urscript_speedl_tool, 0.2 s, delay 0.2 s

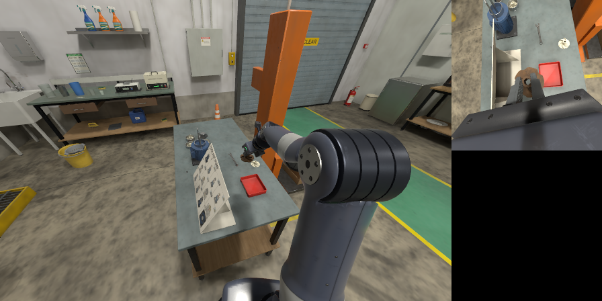R 108 463 577, -26 82 51, 90 0 44, 19. Base. Camera 1580, 0 61 79, 100 0 0

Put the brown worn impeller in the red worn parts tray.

speedl(in_tool([-0.001, 0.003, -0.001, 0.00, 0.00, 0.00]), a=5)
rq_move(254)
set_base([0.127, -0.167, 0.38])
